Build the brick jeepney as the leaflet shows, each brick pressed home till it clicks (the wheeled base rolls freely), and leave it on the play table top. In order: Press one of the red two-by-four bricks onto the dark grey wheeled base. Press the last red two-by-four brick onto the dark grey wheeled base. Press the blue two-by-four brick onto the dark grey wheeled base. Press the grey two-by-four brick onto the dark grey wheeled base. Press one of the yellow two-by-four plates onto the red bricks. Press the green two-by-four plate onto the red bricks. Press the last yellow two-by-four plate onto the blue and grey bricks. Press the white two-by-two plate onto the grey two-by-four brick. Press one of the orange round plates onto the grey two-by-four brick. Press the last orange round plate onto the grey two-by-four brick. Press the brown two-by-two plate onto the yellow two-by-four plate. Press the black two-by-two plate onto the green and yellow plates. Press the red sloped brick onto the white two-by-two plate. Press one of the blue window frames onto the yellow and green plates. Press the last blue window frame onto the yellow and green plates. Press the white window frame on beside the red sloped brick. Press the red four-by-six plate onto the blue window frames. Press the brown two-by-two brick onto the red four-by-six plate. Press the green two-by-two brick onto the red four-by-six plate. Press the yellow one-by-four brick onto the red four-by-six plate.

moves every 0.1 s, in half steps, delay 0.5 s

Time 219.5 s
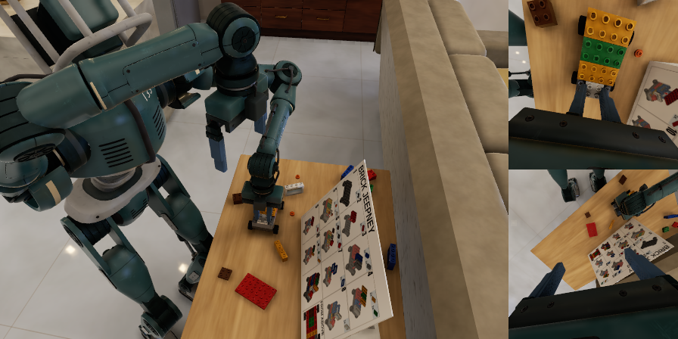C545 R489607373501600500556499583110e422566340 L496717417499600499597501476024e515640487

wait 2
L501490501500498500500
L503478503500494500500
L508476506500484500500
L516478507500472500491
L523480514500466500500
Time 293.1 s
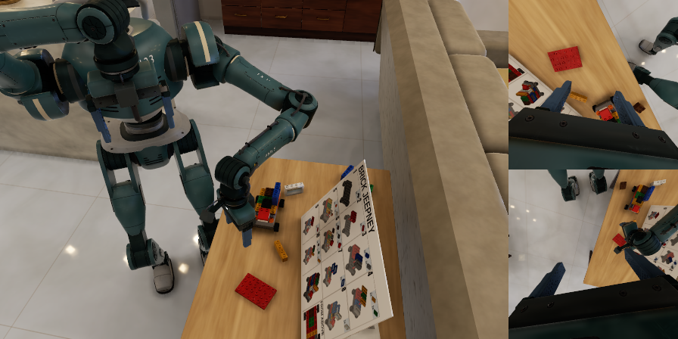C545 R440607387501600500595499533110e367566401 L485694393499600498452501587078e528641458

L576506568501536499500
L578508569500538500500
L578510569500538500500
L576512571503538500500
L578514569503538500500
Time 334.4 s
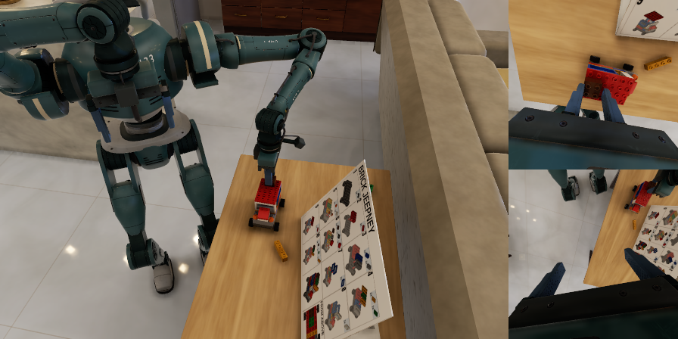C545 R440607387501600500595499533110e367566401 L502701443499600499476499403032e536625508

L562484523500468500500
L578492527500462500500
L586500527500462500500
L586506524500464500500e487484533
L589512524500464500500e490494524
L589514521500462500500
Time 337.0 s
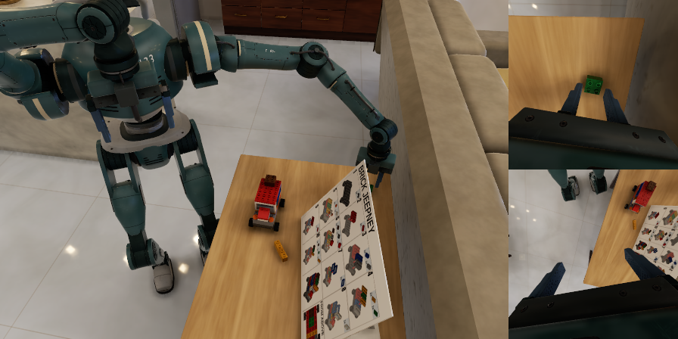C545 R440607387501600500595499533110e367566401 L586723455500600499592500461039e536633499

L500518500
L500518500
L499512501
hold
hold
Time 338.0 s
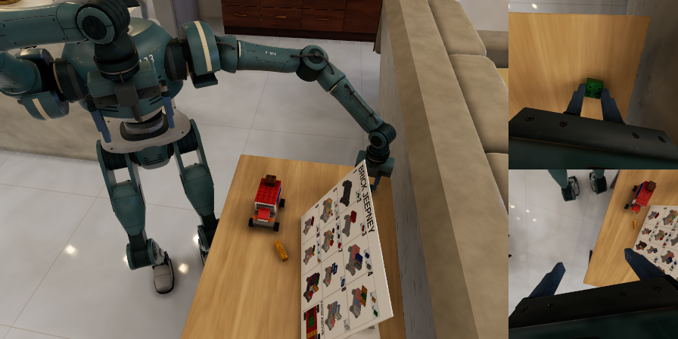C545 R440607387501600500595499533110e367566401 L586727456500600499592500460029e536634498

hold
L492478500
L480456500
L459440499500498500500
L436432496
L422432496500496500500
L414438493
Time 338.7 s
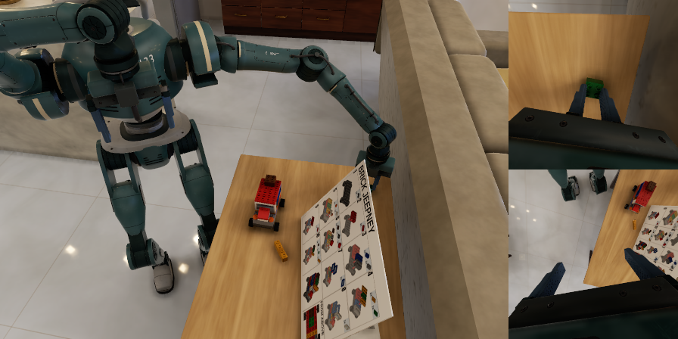C545 R440607387501600500595499533110e367566401 L585725455500600499592500460024e536633499

L409446492500496503500
L405450490500494503500
L404454486501492501500e492488528
L402460482501492501500
L404464478499494501500
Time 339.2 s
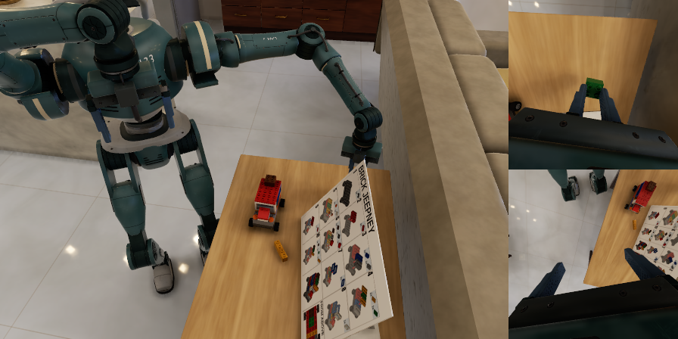C545 R440607387501600500595499533110e367566401 L568707454501600499593499463024e534621514

L402468476499494501500
L401472472501494501500
L401476469501494501500
L402482465500494503500
L402490462499494501500
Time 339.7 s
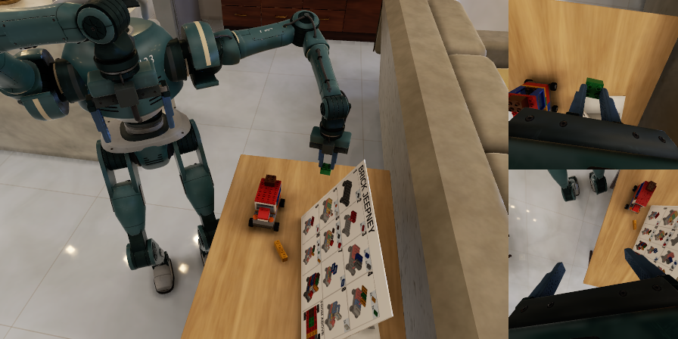C545 R440607387501600500595499533110e367566401 L541695450500600499595499468024e531617521

L408502462500496500500
L418512463500496500500
L442522473
L465524484
L484514496
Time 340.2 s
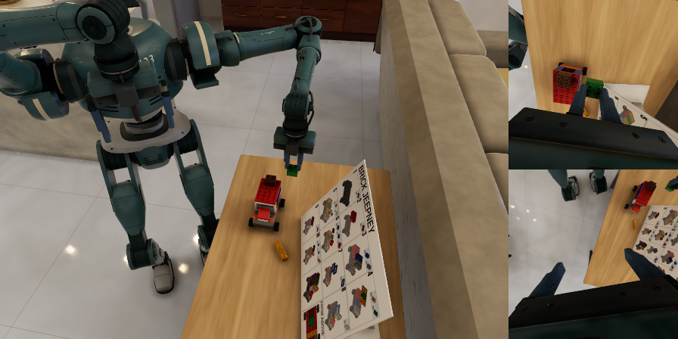C545 R440607387501600500595499533110e367566401 L514689441500600499597500474024e534621513

L496504499
hold
hold
L500500500
hold
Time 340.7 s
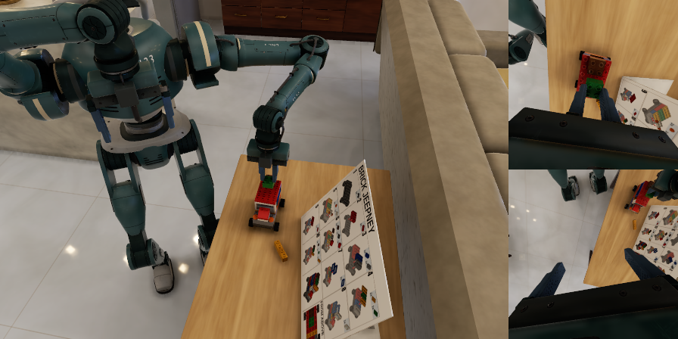C545 R440607387501600500595499533110e367566401 L500693435500600499597500476024e537628501

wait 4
L503502503501500501500
L504506504
L501514504
L500522503
L500522500
L500516500
L500510500
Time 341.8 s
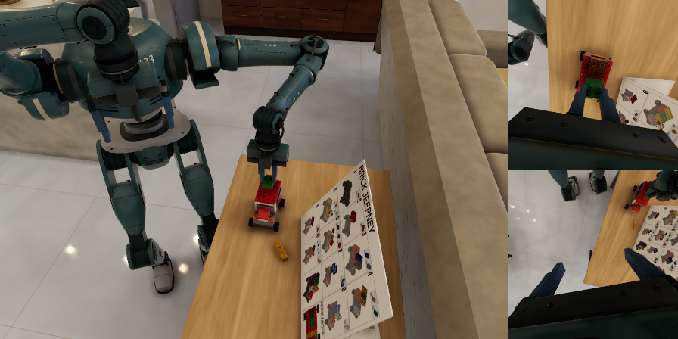C545 R440607387501600500595499533110e367566401 L501694436499600500597501475024e537628501

L499508501
L499508501
L499508501
L500512503
L501518504
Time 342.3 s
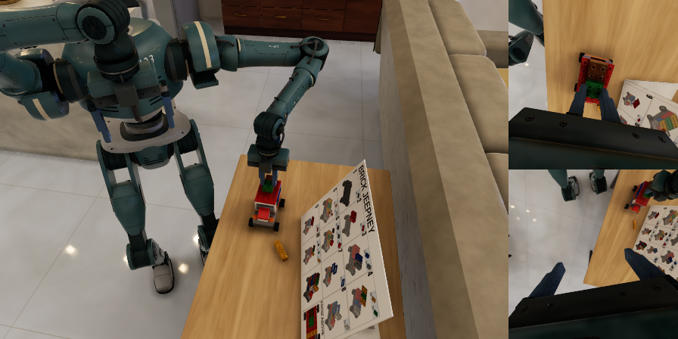C545 R440607387501600500595499533110e367566401 L501699436499600500597501476024e536629501

L501524504
L503526506
L503528506
L503524506
L501514501
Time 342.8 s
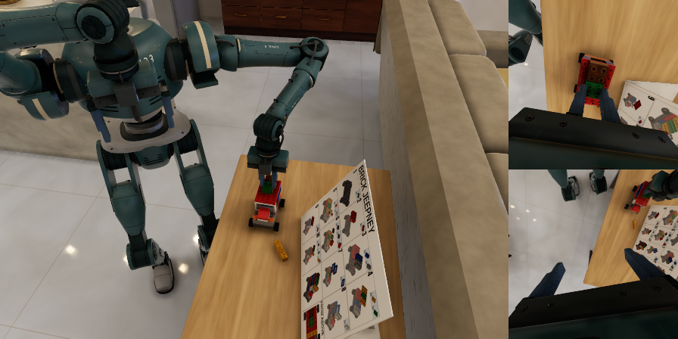C545 R439607387501600500595499533110e367566401 L501701436499600499597501475025e536629501

L500502500
L500500500
hold
hold
hold
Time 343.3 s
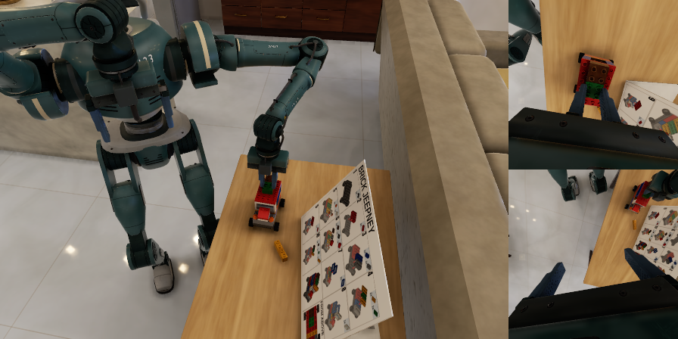C545 R439607387501600500595499533110e367566401 L501701436499600499597501476024e536630501

L500500500500500500510
L500500500500500500508
hold
hold
hold
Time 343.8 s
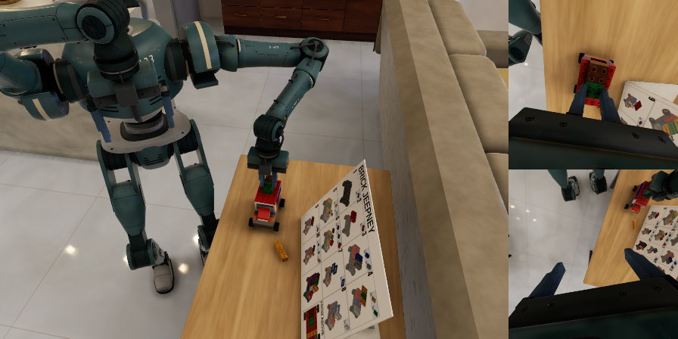C545 R440607387501600500595499533110e367566401 L501701436499600499597501476024e536630501

hold
L501486496500504500500
L503472489500508500540
L506468466500518500540e503496472
L510472445501530499540
L514484426500536500500
L515498419500538500500
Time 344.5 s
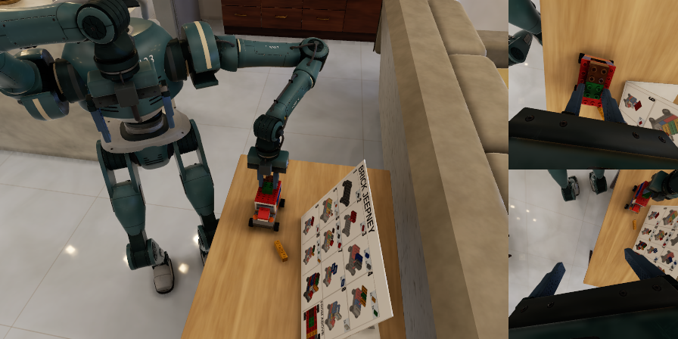C545 R440607387501600500595499533110e367566401 L501700436499600499597501475032e536629501

L517514418500538500500
L514528421500538500500
L513544428499536499500
L513556436499536499500
L511568449500538500500
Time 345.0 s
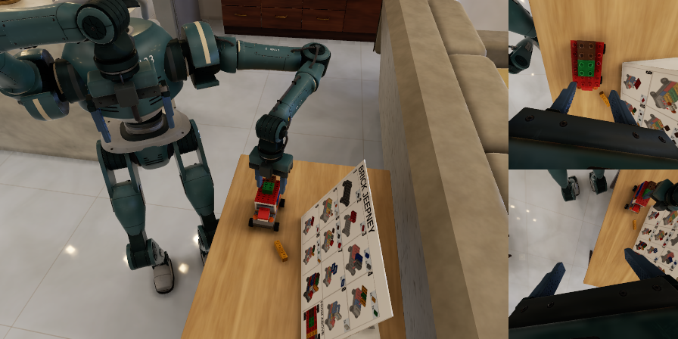C545 R440607387501600500595499533110e367566401 L504694423499600499588501453069e537632488

L510574459499538499500
L506574472499536499500
L504566482499536499500
L501550490499532501500
L501532496499524501500
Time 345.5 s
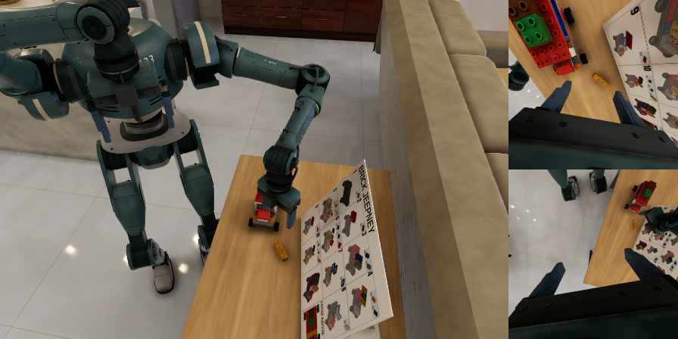C545 R440607387501600500595499533110e367566401 L508705403499600500566500425077e533639471

L501516499499514499500
hold
L500500500500500500500
hold
hold
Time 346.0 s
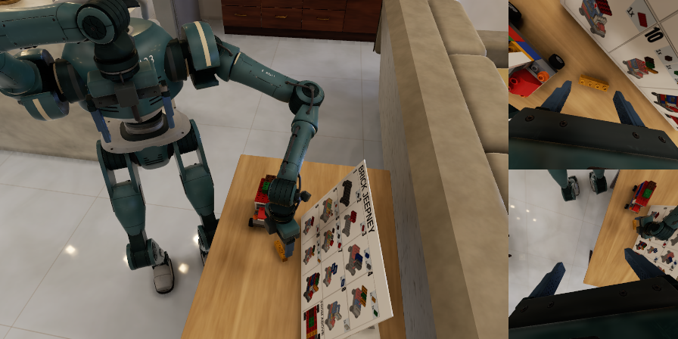C545 R440607387501600500595499533110e367566401 L509721397499600499538500408077e529646466

L499514501
L499528501500500500494
L500530500e496504493
L500524500
L499514499
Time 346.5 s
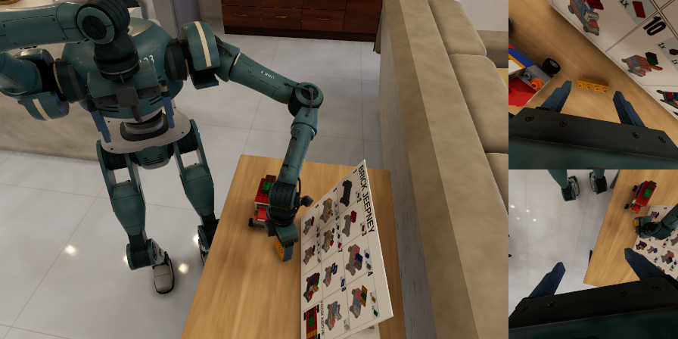C545 R440607387501600500595499533110e367566401 L509723397499600499535499406077e529646466

L500508500
hold
hold
L500500500500498500460
L500500500500498500460
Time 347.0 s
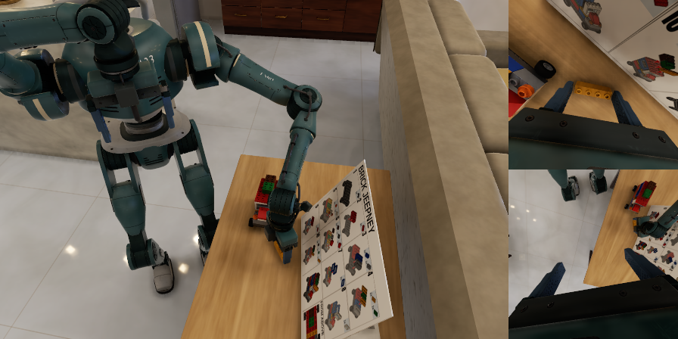C545 R440607387501600500595499533110e367566401 L509729397499600499535500406071e528647465

L500500500500500500460
L500500500500500500460
L500500500500500500490
L500500500500500500490
L500500500500500500490
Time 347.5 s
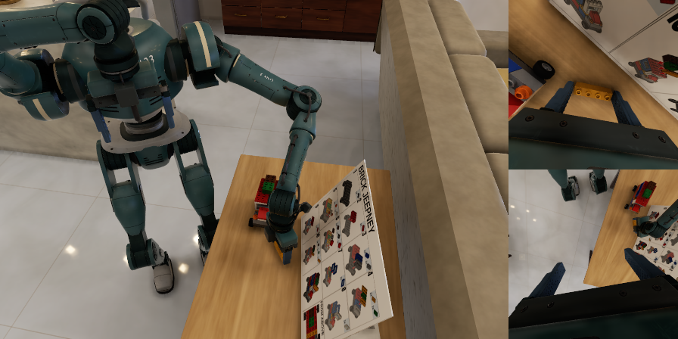C545 R440607387501600500595499533110e367566401 L509730397499600499535499406063e528648465

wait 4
L499482501500498500500
L500464503500492500500
L499446507500480500500
L494434511500468500500
L494428517500464500500
L493428524501464501500
L489430531501462501500
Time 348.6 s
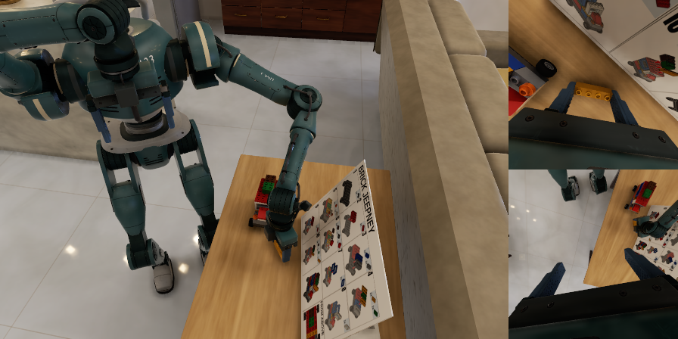C545 R440607387501600500595499533110e367566401 L509726397500600499538499407062e529646466

L486436540501462501500
L483446548500464500500
L480456557500464500500
L477470565501462501500
L477486568501462501500
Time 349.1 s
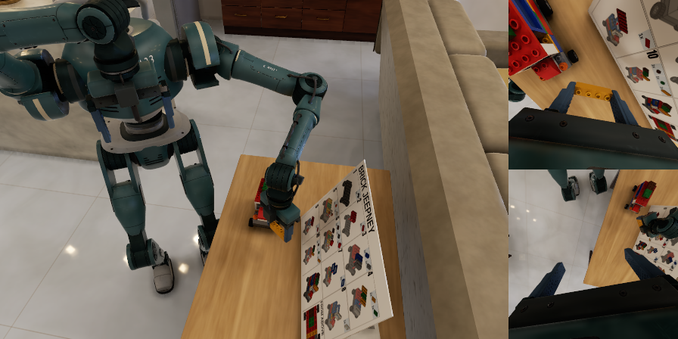C545 R440607387501600500595499533110e367566401 L507707403499600499566500425062e533639472

L479504561503462500500
L483516548503464500500
L489520531500470500500
L494518517500478500500
L499512507500488500500
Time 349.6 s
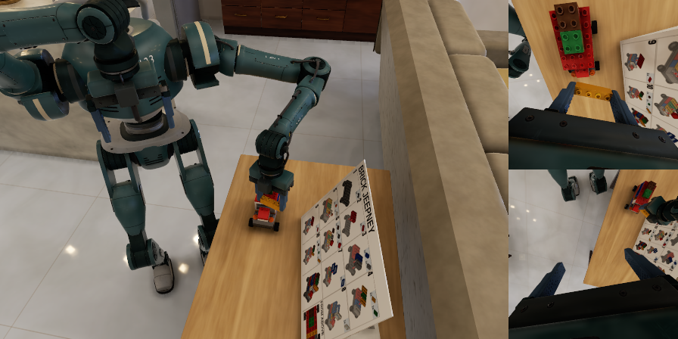C545 R440607387501600500595499533110e367566401 L501696419499600499588500452062e536634485

hold
hold
hold
hold
hold
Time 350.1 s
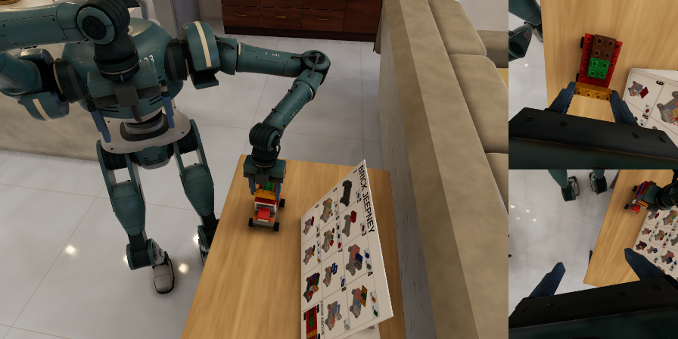C545 R440607387501600500595499533110e367566401 L498700427499600500597500475062e536634490

hold
L501504499
L501510499
L500512500
L500508500
L500506500
L499508501e501494499
L499512501
L501516501
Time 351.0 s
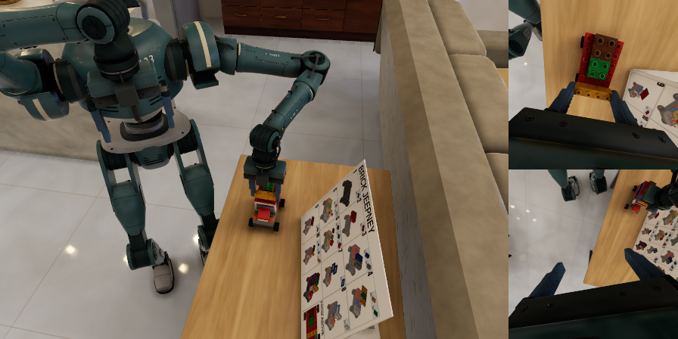C545 R440607387501600500595499533110e367566401 L498702426499600500597501475062e536635490

L501522504501500501500
L501524504
L501526504
L501524504
L501514504
